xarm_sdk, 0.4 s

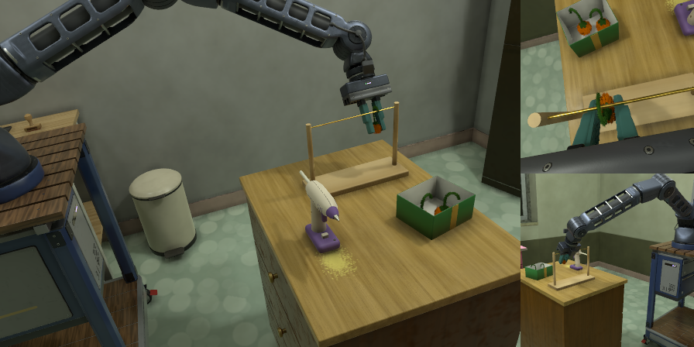R 1070 -298 857, 0 -54 -84, -100 0 0, 19. Camera 598 -1128 1308, 17 85 -50, 95 -27 -13
arm.set_servo_cartesian([1070.3, -298.4, 857.5, -179.9, -32.9, -90.0])
arm.set_gripper_position(148)

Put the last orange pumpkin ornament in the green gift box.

arm.set_servo_cartesian([1070.1, -260.6, 907.4, -180.3, -31.3, -89.0])
arm.set_gripper_position(135)
